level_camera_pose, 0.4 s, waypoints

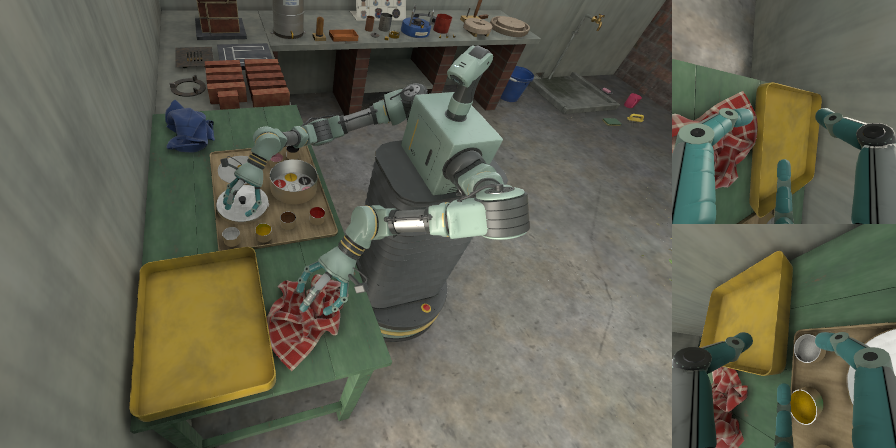R -250 882 805, -40 65 -64, 17 74 65, 80, tips 0 -48 147, 42 24 146, -42 24 146. L 15 782 421, -52 69 -51, -31 -70 -64, 80, tips 0 48 147, 42 -24 147, -42 -24 147. Base. Camera 1038, 7 76 65, 100 -9 0
R438720451460565436517574565080t500500500i500500500m500500500 L504696355448569449469430436080t500500500i500500500m500500500 B500500500

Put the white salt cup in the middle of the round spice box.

R430736442451571449548571552081i500501500m500501500 L504696355448569449469430436081
